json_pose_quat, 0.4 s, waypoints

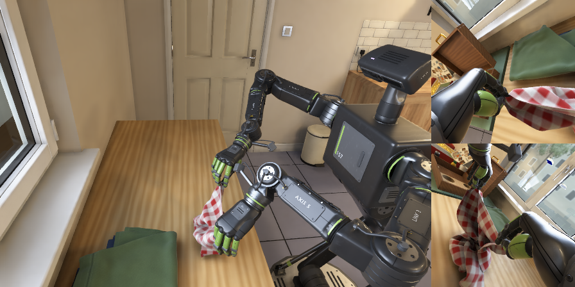R 510 -48 981, 33 30 -90, 64 63 44, 0, tips 13 55 118, 23 49 123, 3 59 127, -13 49 122, -28 52 109. L 557 200 976, 11 5 -99, -87 -47 -13, 0, tips 12 -52 119, 21 -54 125, 4 -58 126, -12 -50 122, -28 -52 109. Base. Camera 693 672 1574, -17 -84 -51, -98 17 5
{"right": {"position": [0.510, -0.048, 0.981], "rotation": [0.094, 0.378, 0.898, 0.206], "gripper": 0.000, "thumb": [0.013, 0.055, 0.118], "index": [0.023, 0.049, 0.123], "middle": [0.003, 0.059, 0.127], "ring": [-0.013, 0.049, 0.122], "little": [-0.028, 0.052, 0.109]}, "left": {"position": [0.557, 0.200, 0.976], "rotation": [0.052, -0.856, 0.513, -0.036], "gripper": 0.000, "thumb": [0.012, -0.052, 0.119], "index": [0.021, -0.054, 0.125], "middle": [0.004, -0.058, 0.126], "ring": [-0.012, -0.050, 0.122], "little": [-0.028, -0.052, 0.109]}, "base": [0.000, 0.000, 0.000]}

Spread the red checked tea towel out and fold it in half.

{"right": {"position": [0.513, -0.071, 1.021], "rotation": [0.065, 0.282, 0.937, 0.194], "thumb": [0.020, 0.076, 0.104], "index": [0.019, 0.035, 0.116], "middle": [0.005, 0.043, 0.118], "ring": [-0.013, 0.050, 0.122]}, "left": {"position": [0.547, 0.186, 1.017], "rotation": [0.064, -0.813, 0.577, -0.054], "thumb": [0.020, -0.076, 0.104], "index": [0.019, -0.034, 0.115], "middle": [0.004, -0.046, 0.120], "ring": [-0.012, -0.051, 0.122], "little": [-0.027, -0.052, 0.109]}}
